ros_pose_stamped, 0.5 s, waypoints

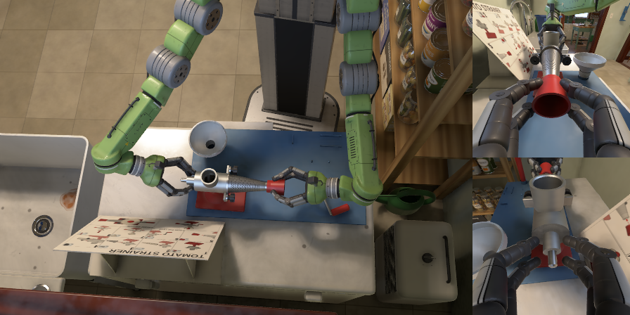R 549 -198 126, -8 81 -58, 100 10 0, 33, tips 18 -25 146, 18 25 146, -18 25 147, -18 -25 146. L 511 71 131, 13 -96 -25, -99 -13 0, 23, tips 19 19 145, 18 -20 146, -18 -17 145, -18 17 145. Base. Camera 868 171 1424, -31 -18 -94, -25 96 -10
right_pose: {position: {x: 0.5491, y: -0.1976, z: 0.1262}, orientation: {x: -0.597, y: -0.658, z: -0.310, w: 0.340}}
right_gripper: {position: 0.0333}
right_thumb: {thumb_x: 0.0181, thumb_y: -0.0245, thumb_z: 0.1460}
right_index: {index_x: 0.0184, index_y: 0.0248, index_z: 0.1464}
right_middle: {middle_x: -0.0184, middle_y: 0.0248, middle_z: 0.1466}
right_ring: {ring_x: -0.0184, ring_y: -0.0248, ring_z: 0.1464}
left_pose: {position: {x: 0.5109, y: 0.0706, z: 0.1311}, orientation: {x: 0.597, y: -0.521, z: 0.458, w: 0.404}}
left_gripper: {position: 0.0231}
left_thumb: {thumb_x: 0.0191, thumb_y: 0.0192, thumb_z: 0.1452}
left_index: {index_x: 0.0184, index_y: -0.0199, index_z: 0.1456}
left_middle: {middle_x: -0.0184, middle_y: -0.0166, middle_z: 0.1453}
left_ring: {ring_x: -0.0184, ring_y: 0.0167, ring_z: 0.1445}
base: {forward: 0.0000, left: 0.0000, turn_left: 0.000}

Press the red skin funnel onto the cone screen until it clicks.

right_pose: {position: {x: 0.5482, y: -0.1954, z: 0.1247}, orientation: {x: -0.598, y: -0.655, z: -0.308, w: 0.344}}
right_gripper: {position: 0.0350}
right_thumb: {thumb_x: 0.0191, thumb_y: -0.0259, thumb_z: 0.1468}
right_index: {index_x: 0.0184, index_y: 0.0249, index_z: 0.1468}
right_middle: {middle_x: -0.0184, middle_y: 0.0251, middle_z: 0.1462}
right_ring: {ring_x: -0.0184, ring_y: -0.0253, ring_z: 0.1462}
left_pose: {position: {x: 0.5105, y: 0.0705, z: 0.1322}, orientation: {x: 0.597, y: -0.521, z: 0.458, w: 0.403}}
left_gripper: {position: 0.0079}
left_thumb: {thumb_x: 0.0179, thumb_y: -0.0011, thumb_z: 0.1361}
left_index: {index_x: 0.0214, index_y: 0.0101, index_z: 0.1306}
left_middle: {middle_x: -0.0154, middle_y: 0.0055, middle_z: 0.1356}
left_ring: {ring_x: -0.0154, ring_y: -0.0040, ring_z: 0.1362}
base: {forward: 0.0000, left: 0.0002, turn_left: 0.000}
